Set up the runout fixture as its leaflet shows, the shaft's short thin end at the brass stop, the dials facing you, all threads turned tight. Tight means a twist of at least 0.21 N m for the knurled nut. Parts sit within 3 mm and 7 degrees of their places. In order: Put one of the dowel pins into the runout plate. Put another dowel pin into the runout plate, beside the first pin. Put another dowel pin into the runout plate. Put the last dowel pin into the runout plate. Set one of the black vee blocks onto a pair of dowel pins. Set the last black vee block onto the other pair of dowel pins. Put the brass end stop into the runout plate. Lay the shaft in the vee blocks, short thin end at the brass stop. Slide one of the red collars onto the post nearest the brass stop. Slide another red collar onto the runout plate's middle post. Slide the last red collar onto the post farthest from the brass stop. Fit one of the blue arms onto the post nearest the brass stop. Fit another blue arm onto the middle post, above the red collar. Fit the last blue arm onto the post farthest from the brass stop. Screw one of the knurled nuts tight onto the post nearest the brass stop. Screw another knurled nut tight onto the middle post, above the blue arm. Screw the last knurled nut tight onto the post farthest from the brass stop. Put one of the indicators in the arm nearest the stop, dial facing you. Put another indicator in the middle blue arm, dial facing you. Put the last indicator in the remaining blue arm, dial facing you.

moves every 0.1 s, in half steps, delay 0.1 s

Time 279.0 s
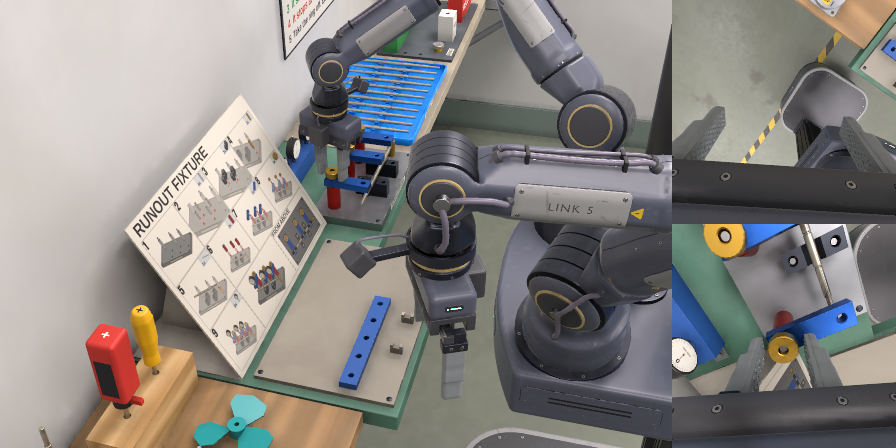C536 R489720590500600500580500440037e555621602 L520668419500600500485500599110e598613409

R502500501500402500500
R502500501500386500500
R503498499500386500500e505520526
R502498501500382500500
R502498501500380500500
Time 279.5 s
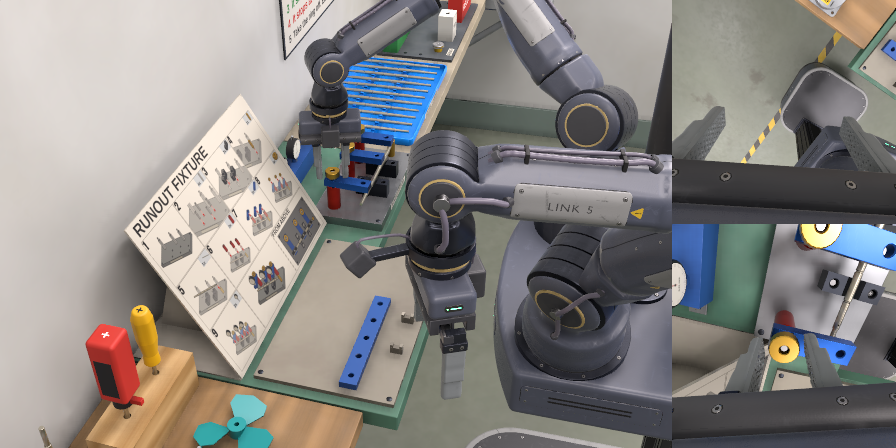C536 R489720590500600500599500514037e556625608 L520668419500600500485500599110e598613409

R502498501500380500500e506522524
R503498499500384500500
R502500501500384500500
R502498501500382500500e504526523
R502498501500382500500
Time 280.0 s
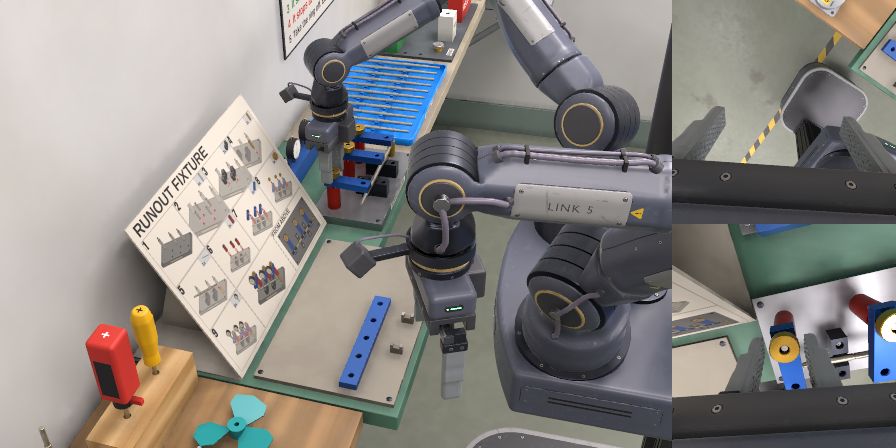C536 R489720590500600500543500590037e557630614 L520668419500600500485500599110e598613409

R503500499500382500500
R503500499500384500500e502524518
R503500499500382500500
R502498501500384500500
R502498501500380500500e502526516
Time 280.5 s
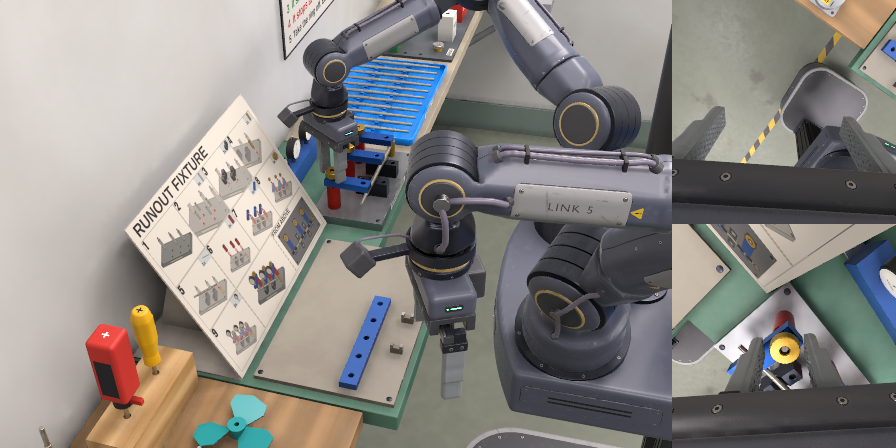C536 R489720591500600500431500573037e558637619 L520668419500600500485500599110e598613409

R502498501499382502500
R502500501499382502500e502526516
R503498499502384501500
R503500499502384501500e498524510
R503500499500384500500
